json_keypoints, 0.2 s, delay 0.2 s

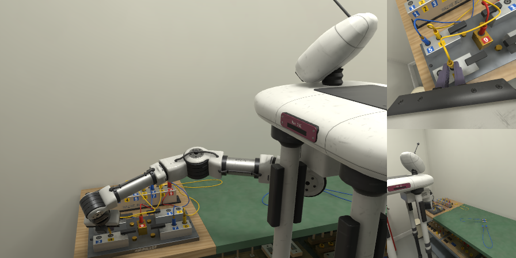R 502 627 95, 63 -16 -76, -25 -97 -1, 13. Base. Camera -588 589 774, 93 -24 -29, -26 -96 -2
{"arm": {"points": [427.3, 645.8, 186.6, 506.5, 642.9, 95.1, 498.4, 611.3, 94.9]}, "base": [0.0, 0.0, 0.000]}

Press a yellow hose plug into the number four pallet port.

{"arm": {"points": [427.2, 645.6, 176.6, 504.9, 636.6, 85.0, 499.9, 617.3, 84.8]}, "base": [0.0, 0.1, 0.000]}
